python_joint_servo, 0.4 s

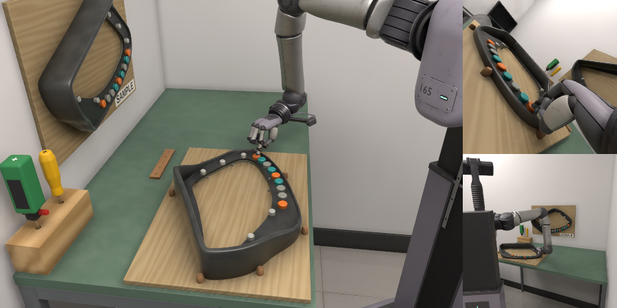R joints 113 56 -31 105 -86 78 4, 318 -353 41, 42 26 -87, 81 31 49, 0, tips 18 37 68, 14 41 105, 5 37 62, -8 34 56. Torso joints 806. Base. Camera 710 541 583, -29 -82 -49, -94 34 -1
arm.servo_j([1.969, 0.974, -0.533, 1.830, -1.503, 1.355, 0.069])
arm.gripper.move(0.000)
arm.move_thumb(0.018, 0.037, 0.068)
arm.move_index(0.014, 0.041, 0.105)
arm.move_middle(0.005, 0.037, 0.062)
arm.move_ring(-0.008, 0.034, 0.056)
torso.move(0.806)
base.move(0.000, 0.000, 0.000)

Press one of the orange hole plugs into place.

arm.servo_j([2.028, 0.924, -0.579, 1.938, -1.466, 1.347, 0.015])
arm.move_thumb(0.017, 0.037, 0.067)
arm.move_middle(0.005, 0.036, 0.062)
arm.move_ring(-0.008, 0.033, 0.056)
torso.move(0.805)
